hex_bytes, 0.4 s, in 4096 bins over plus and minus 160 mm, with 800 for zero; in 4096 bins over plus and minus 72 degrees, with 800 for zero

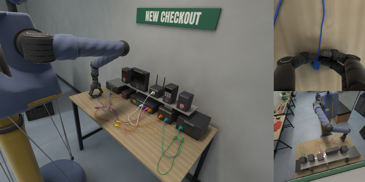R -392 785 1372, 0 100 1, -82 0 -57, 7, tips 0 -16 159, 15 13 160, -15 14 160. Base. Camera 787, 3 45 89, 100 -6 0

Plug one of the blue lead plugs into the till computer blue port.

800800800800800800F478007E58018007C77FE80081A802800800800
